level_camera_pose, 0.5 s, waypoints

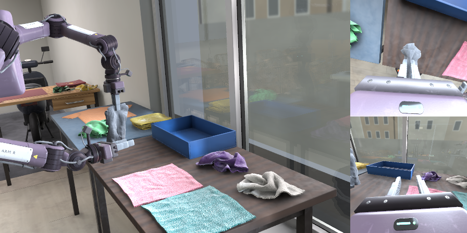R -210 398 1227, 78 0 63, 62 -14 -77, 42. L -292 333 1547, 0 100 0, 60 0 -80, 9. Base. Camera 544, -2 25 97, 100 8 0
R448600557578500563562486423042 L427583637500600500560500420009 B500500500

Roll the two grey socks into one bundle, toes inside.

L427583637500600500560500420004
